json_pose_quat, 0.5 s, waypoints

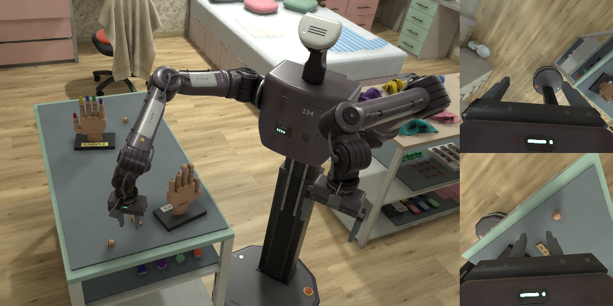R 568 -342 956, -7 -2 -100, 39 -92 -1, 40. L 526 244 1267, 0 0 -100, 0 -100 0, 110. Base. Camera 1301 335 1978, -73 -35 -59, -49 86 10
{"right": {"position": [0.568, -0.342, 0.956], "rotation": [0.005, 0.979, 0.201, -0.037], "gripper": 0.040}, "left": {"position": [0.526, 0.244, 1.267], "rotation": [0.000, -1.000, 0.000, 0.001], "gripper": 0.110}, "base": [0.000, 0.000, 0.000]}

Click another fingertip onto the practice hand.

{"right": {"position": [0.605, -0.396, 0.899], "rotation": [0.000, 0.926, 0.378, -0.001]}}
